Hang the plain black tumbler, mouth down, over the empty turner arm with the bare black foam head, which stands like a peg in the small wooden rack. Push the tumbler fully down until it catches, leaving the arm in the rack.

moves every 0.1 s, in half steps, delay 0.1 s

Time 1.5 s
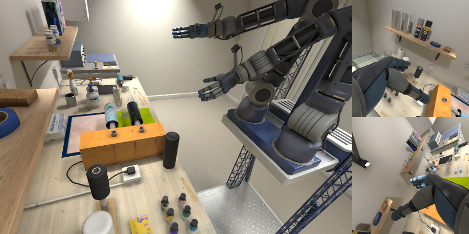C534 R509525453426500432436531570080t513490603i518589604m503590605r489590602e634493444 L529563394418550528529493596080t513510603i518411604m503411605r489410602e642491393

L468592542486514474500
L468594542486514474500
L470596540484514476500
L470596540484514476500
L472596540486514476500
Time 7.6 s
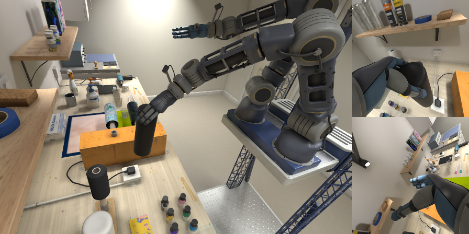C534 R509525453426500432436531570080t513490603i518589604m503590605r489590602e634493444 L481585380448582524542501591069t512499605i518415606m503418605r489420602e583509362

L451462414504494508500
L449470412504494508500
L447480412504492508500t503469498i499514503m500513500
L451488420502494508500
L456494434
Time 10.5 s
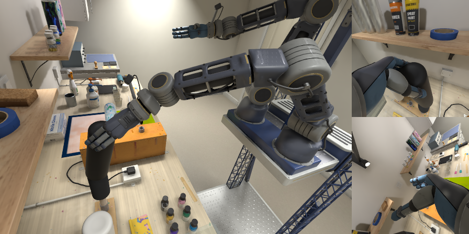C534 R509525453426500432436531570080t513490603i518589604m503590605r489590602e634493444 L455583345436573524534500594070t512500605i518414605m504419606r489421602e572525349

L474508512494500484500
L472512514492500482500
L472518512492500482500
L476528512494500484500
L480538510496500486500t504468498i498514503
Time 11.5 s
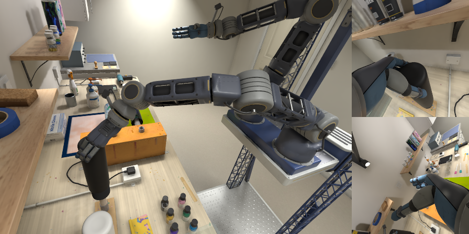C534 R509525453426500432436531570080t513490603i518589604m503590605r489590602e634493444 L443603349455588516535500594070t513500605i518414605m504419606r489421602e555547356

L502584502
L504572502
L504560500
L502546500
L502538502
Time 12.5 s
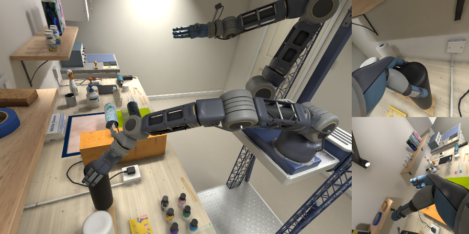C534 R509525453426500432436531570080t513490603i518589604m503590605r489590602e634492444 L443631349453587516535501594071t516500605i519413605m504420606r489422602e550562357

L504558506r500498500
L504552506
L504552506502500494500
Lr500502500
hold
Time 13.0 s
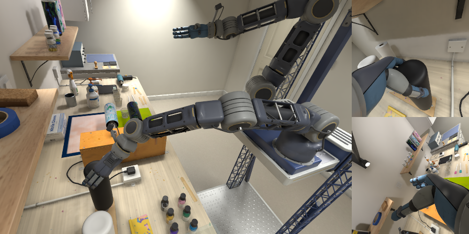C534 R509525454426500432436531570080t513490603i518589604m503590605r489590602e633493444 L443634349452587515534502594070t517501604i520415605m504420605r489422602e550563358

Lt498475500i498513503m500506501
L504542508t499491501i499504501m500502500r500499500
L504536508t500501500i499500500m500499500r500497500
L504528508t500503500i499501501m500497500r500495500
L504518510t500503501i499502501m500494500r500493500
L504508508t497507499i498504501m500491500r500492500
L502498508t496505499i497505502r500493500
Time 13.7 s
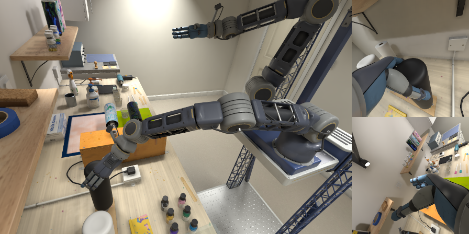C534 R509525453426500432436531570080t513490603i518589604m503590605r489590602e634493444 L443635349454587516534501594080t518508604i521407603m504417605r489418602e550564358

L502480506t495502499i496506502r500495500
L502456506t496499500i497506502m499499500
L502426504t497498500
L508408502t500498501
L526402502t502498501i501499500
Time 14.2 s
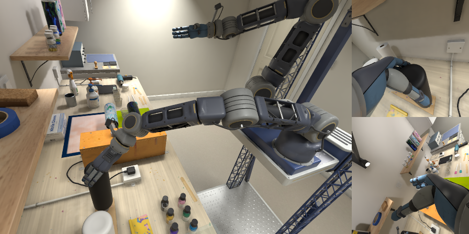C534 R508525453426500432436531570080t513490603i518589604m503590605r489590602e634493444 L443627350455588517535500594080t511513602i516413605m503411605r489410602e551559357

L544410506i501497499
L560432508
L568458513
L562476510
L548486506
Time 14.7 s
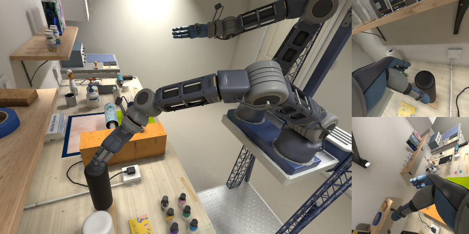C534 R509525453426500432436531570080t513490603i518589604m503590605r489590602e634493444 L454607351455588516535500594080t513511603i517414605m503411605r489410602e561537354

L528494504
hold
hold
hold
hold
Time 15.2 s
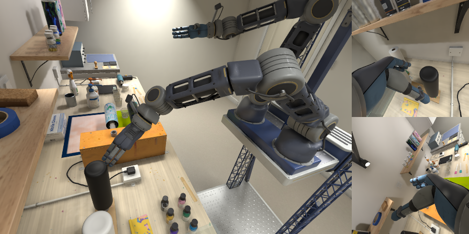C534 R508525453426500432436531570080t513490603i518589604m503590605r489590602e634493444 L460605352455588517534500594080t513511603i517414605m503411605r489410602e565531353

hold
hold
hold
hold
hold
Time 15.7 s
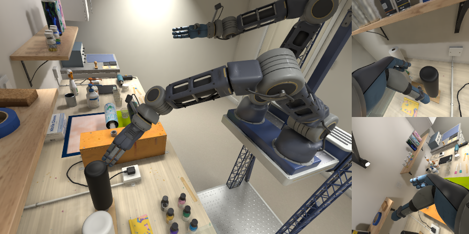C534 R509525453426500432436531570080t513490603i518589604m503590605r489590602e634493444 L460605352455588517534500594080t513511603i517414605m503411605r489410602e565531353

done
